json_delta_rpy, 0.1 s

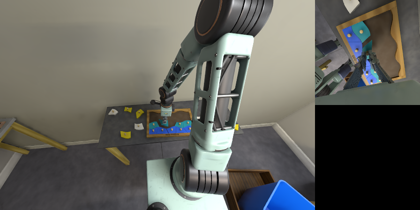R 370 40 92, 0 0 -100, 99 -14 0, 11. Base. Camera -5 128 741, 62 -6 -78, -10 -99 0

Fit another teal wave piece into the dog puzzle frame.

{"arm": {"position": {"x": -0.1, "y": 1.6, "z": -7.5}, "rotation": {"roll": -0.3, "pitch": 0.1, "yaw": 0.5}, "grip": 0.05}}
